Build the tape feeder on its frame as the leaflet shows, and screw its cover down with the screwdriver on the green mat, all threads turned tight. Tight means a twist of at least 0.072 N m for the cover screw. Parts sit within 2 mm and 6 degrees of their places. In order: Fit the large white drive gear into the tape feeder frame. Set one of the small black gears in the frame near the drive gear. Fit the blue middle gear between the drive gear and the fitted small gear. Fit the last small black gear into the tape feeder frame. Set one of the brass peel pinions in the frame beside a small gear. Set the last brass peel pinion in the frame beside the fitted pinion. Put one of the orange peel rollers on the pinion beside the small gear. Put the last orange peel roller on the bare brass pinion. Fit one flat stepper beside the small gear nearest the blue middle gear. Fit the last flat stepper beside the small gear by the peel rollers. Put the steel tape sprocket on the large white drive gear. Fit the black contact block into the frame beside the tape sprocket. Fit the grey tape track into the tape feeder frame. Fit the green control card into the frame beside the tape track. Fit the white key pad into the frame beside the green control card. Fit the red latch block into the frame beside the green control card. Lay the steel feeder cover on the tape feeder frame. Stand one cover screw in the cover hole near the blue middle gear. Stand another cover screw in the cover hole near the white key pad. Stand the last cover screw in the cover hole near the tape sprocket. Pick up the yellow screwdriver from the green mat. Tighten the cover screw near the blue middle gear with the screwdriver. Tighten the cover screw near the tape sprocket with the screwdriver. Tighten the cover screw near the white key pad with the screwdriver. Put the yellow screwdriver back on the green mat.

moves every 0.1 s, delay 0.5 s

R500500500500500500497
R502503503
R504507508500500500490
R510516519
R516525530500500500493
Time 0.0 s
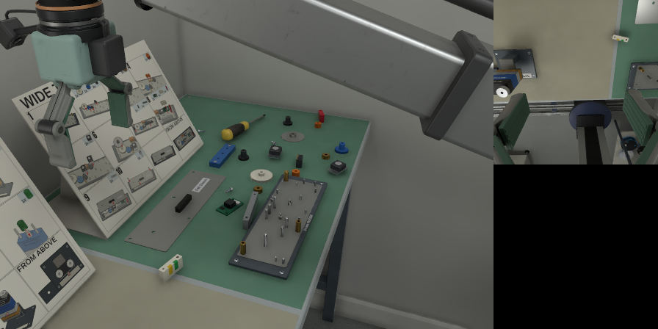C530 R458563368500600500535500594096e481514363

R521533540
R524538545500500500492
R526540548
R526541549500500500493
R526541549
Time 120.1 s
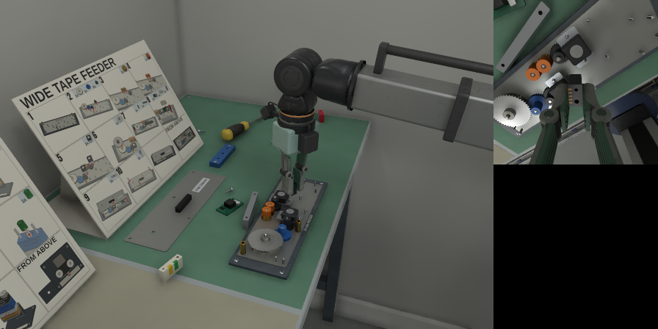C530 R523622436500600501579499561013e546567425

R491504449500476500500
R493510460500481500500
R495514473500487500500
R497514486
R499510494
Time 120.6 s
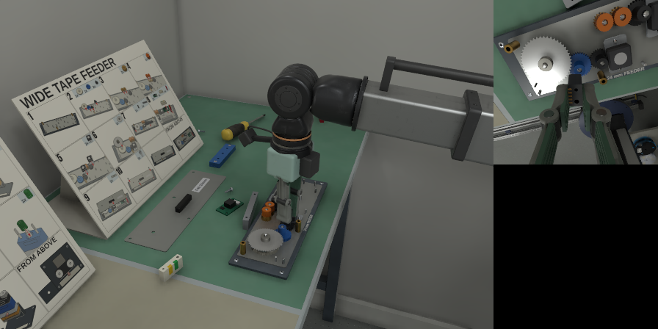C530 R520622416500600500556499583013e544567410

R500506498
hold
hold
hold
hold
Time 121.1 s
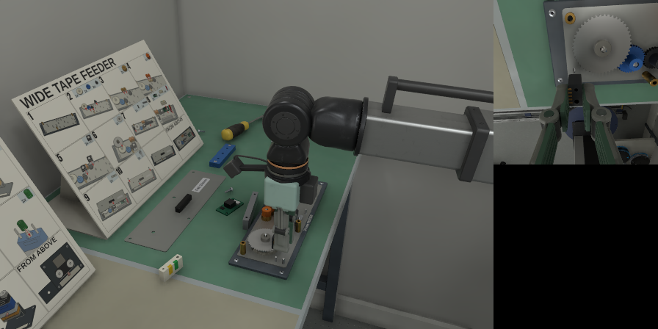C530 R517626403500600501536499593013e542570396

R500501500
R500502499
R500504499500499500500
R500506500
R500507500
R500507500
R500507500
R500507500
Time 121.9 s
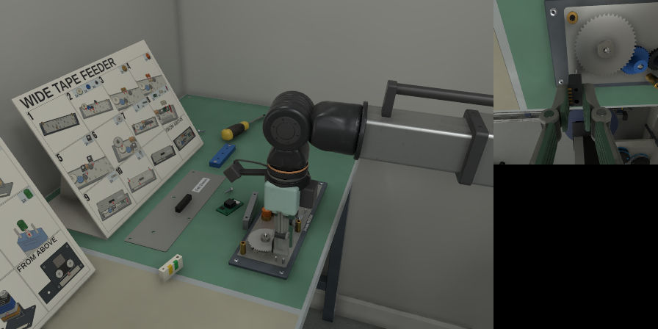C530 R517628402500600501536499593013e542572396

R500507500
R500507500
R500507500
R500507500
hold
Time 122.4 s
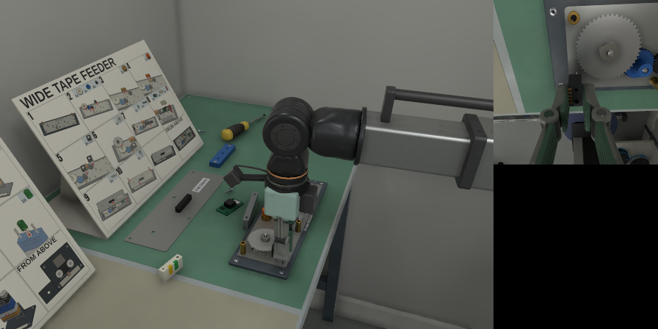C530 R518630402500600501535499594013e542574396

hold
hold
hold
R500500500500500500510
R500500500500500500508
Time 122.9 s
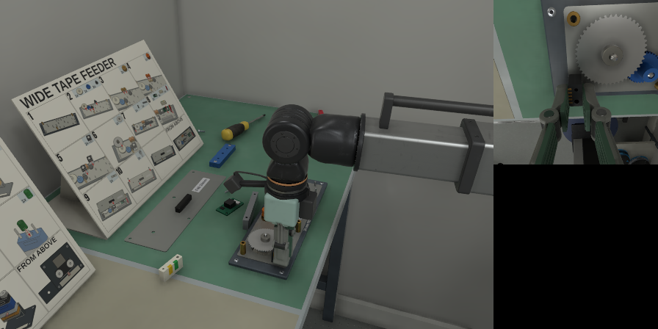C530 R518633402500600501535499594013e542577396

hold
hold
R500498500
R500494500
R500486502500502500500
R499478505500505500500
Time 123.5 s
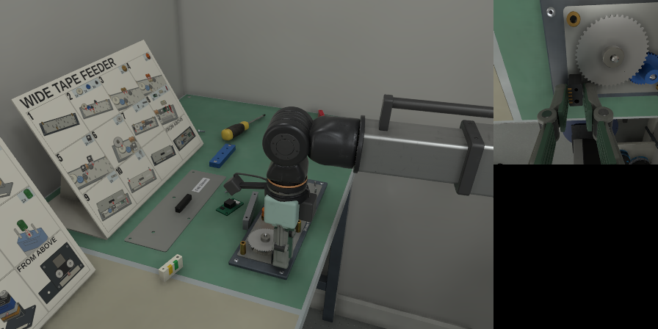C530 R518634402500600501535499594024e542577396

R497477510500510500500
R495482517500515500500
R494489522500520500500
R493495526500522500500
R493498526500523500503
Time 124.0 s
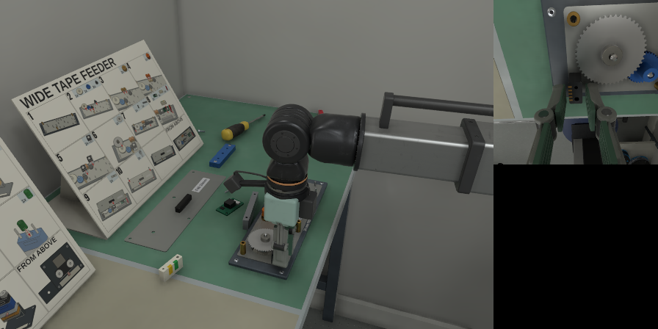C530 R517632402500600501536499593022e542576396

R492500526500524500500
R493500526500524500500
R493501527500524500500
R493500526500523500500
R493500527500524500500
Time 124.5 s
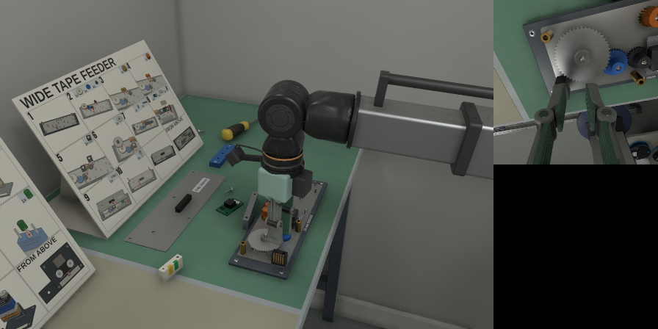C530 R516625409500600500555499584022e540570402

R492500526500524500500
R492500526500524500500
R493500526500523500500
R493500526500523500500
R493500526500523500500
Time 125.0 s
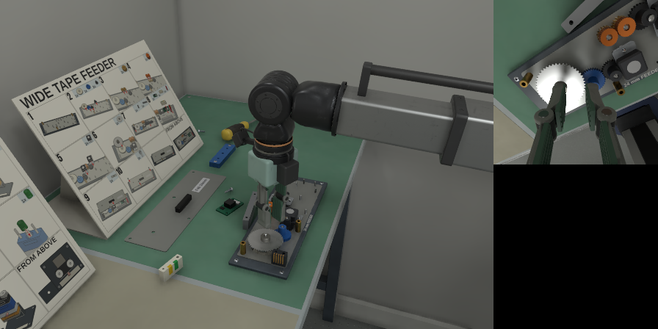C530 R512625421501600500581500558023e535570414

R493500526500524500500
R493500527500524500500
R493500526501524500500
R492501526501523500500
R493502525501522501500
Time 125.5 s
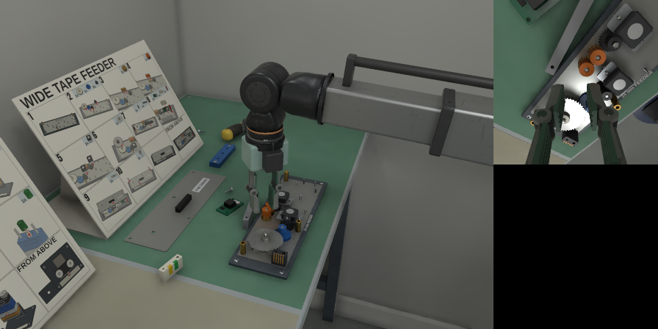C530 R509625431501600500596500528025e532570423

R494504521500519501500
R496506514500513500500
R498506508500507500500
hold
hold
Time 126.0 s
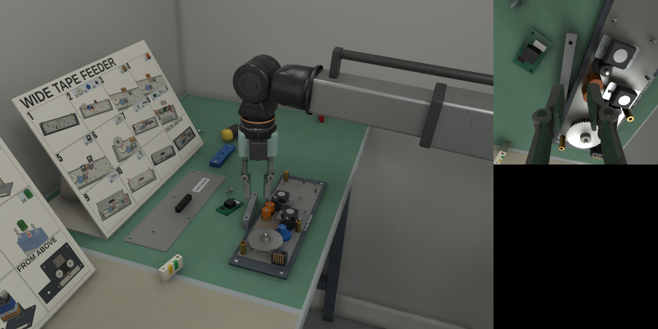C530 R506625442500600500600499495025e528570433

R500500500
hold
hold
R500502500
R500505500
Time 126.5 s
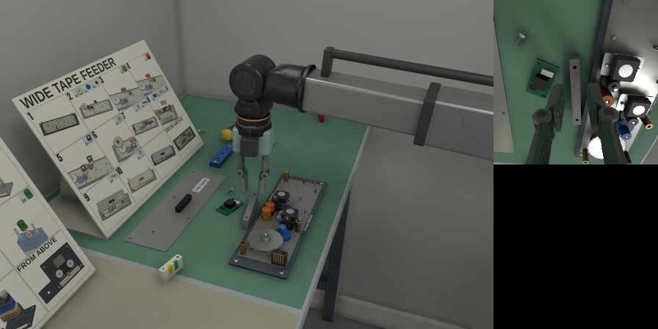C530 R505627447500600500598500480025e527571436

R500511500
R500515500
R500517500
R500517500
R500514500
R500509500
R500505500
